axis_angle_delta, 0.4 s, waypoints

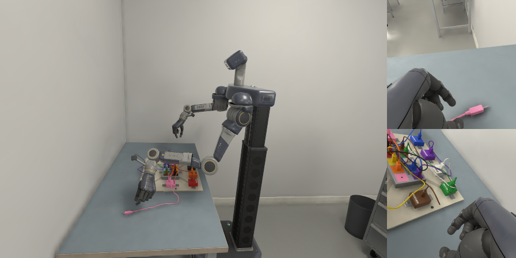R 364 -368 965, -8 12 -99, 82 57 0, 11, tips 15 29 124, 15 66 125, 6 43 74, -10 40 66, -22 39 60. L 590 337 858, 44 14 -89, 30 -95 0, 11, tips 15 -29 124, 15 -65 125, 6 -44 74, -10 -40 66, -22 -39 60. Base. Camera 443 1238 1485, -12 -96 -27, -99 11 5

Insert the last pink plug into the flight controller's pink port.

right position: 0.0 0.0 0.0; thumb: 0.0 0.0 0.0; index: 0.0 0.0 0.0; middle: 0.0 0.0 0.0; ring: 0.0 0.0 0.0; little: 0.0 0.0 0.0
left position: 3.0 1.7 -3.5; rotation: 0.10 -0.17 -0.98 2.5; gripper: 1.0; thumb: -0.1 0.0 0.0; index: 0.0 0.0 0.0; middle: 0.0 0.0 -0.1; ring: 0.0 0.0 0.0; little: 0.0 0.0 0.0
base: 0.0 0.0 0.0
